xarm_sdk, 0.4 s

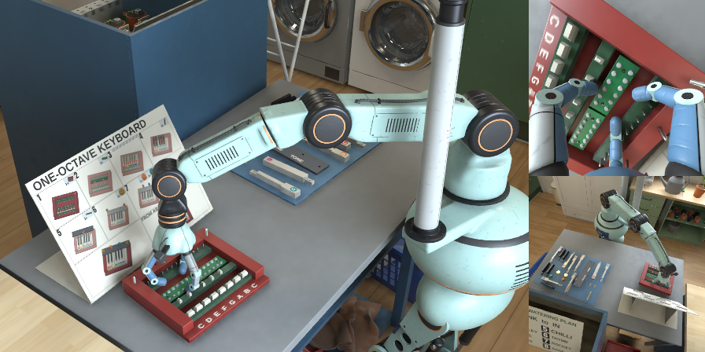R 217 673 28, -20 10 -98, 95 25 -17, 53, tips 0 -39 141, 27 16 132, -31 16 131. Base. Camera -809 1172 1140, 66 -47 -59, -58 -82 1
arm.set_servo_cartesian([217.3, 672.7, 27.8, -170.3, -8.5, 103.2])
arm.set_gripper_position(319)
arm.move_thumb(0.0, -38.6, 140.7)
arm.move_index(26.9, 15.7, 132.4)
arm.move_middle(-30.5, 15.6, 130.6)
base.move(0.0, 0.0, 0.0)

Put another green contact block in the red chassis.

arm.set_servo_cartesian([218.6, 671.6, 31.9, -170.1, -8.7, 103.4])
arm.set_gripper_position(328)
arm.move_thumb(0.0, -36.0, 138.2)
arm.move_index(27.2, 15.6, 132.3)
arm.move_middle(-30.0, 18.3, 133.3)
base.move(0.0, -0.1, 0.0)
